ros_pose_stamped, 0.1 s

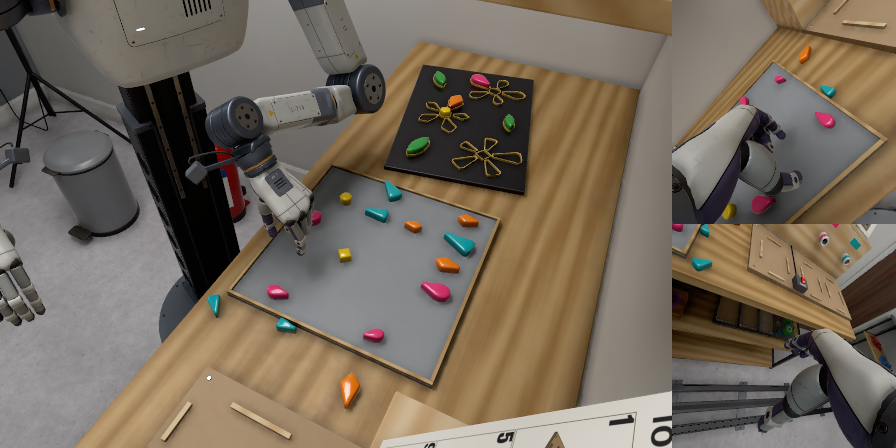R 190 -370 85, 0 0 -100, 100 0 0, 96, tips 15 -12 123, 21 106 124, 4 106 125, -13 107 122, -28 104 102. L 349 23 65, 0 0 -100, -97 -23 0, 33, tips 15 -14 124, 15 -80 125, 6 -44 74, -10 -40 66, -21 -39 60. Base. Camera 876 -247 724, -56 40 -73, 60 80 -2
right_pose: {position: {x: 0.1901, y: -0.3698, z: 0.0851}, orientation: {x: 0.707, y: 0.707, z: 0.000, w: 0.000}}
right_gripper: {position: 0.0960}
right_thumb: {thumb_x: 0.0149, thumb_y: -0.0120, thumb_z: 0.1231}
right_index: {index_x: 0.0211, index_y: 0.1057, index_z: 0.1242}
right_middle: {middle_x: 0.0039, middle_y: 0.1063, middle_z: 0.1253}
right_ring: {ring_x: -0.0125, ring_y: 0.1067, ring_z: 0.1216}
right_little: {little_x: -0.0281, little_y: 0.1044, little_z: 0.1022}
left_pose: {position: {x: 0.3487, y: 0.0233, z: 0.0651}, orientation: {x: -0.783, y: 0.622, z: 0.000, w: 0.003}}
left_gripper: {position: 0.0332}
left_thumb: {thumb_x: 0.0149, thumb_y: -0.0137, thumb_z: 0.1244}
left_index: {index_x: 0.0147, index_y: -0.0802, index_z: 0.1249}
left_middle: {middle_x: 0.0063, middle_y: -0.0436, middle_z: 0.0741}
left_ring: {ring_x: -0.0097, ring_y: -0.0401, ring_z: 0.0659}
left_little: {little_x: -0.0214, little_y: -0.0394, little_z: 0.0598}
base: {forward: 0.0000, left: 0.0000, turn_left: 0.000}

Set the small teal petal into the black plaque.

right_pose: {position: {x: 0.1900, y: -0.3698, z: 0.0851}, orientation: {x: 0.707, y: 0.707, z: 0.000, w: 0.000}}
left_pose: {position: {x: 0.3513, y: -0.0292, z: 0.0652}, orientation: {x: -0.727, y: 0.687, z: 0.000, w: 0.000}}
left_gripper: {position: 0.0334}
left_thumb: {thumb_x: 0.0150, thumb_y: -0.0133, thumb_z: 0.1244}
left_index: {index_x: 0.0147, index_y: -0.0805, index_z: 0.1248}
left_middle: {middle_x: 0.0063, middle_y: -0.0437, middle_z: 0.0738}
left_ring: {ring_x: -0.0097, ring_y: -0.0408, ring_z: 0.0655}
left_little: {little_x: -0.0212, little_y: -0.0395, little_z: 0.0598}
base: {forward: -0.0001, left: 0.0002, turn_left: 0.000}
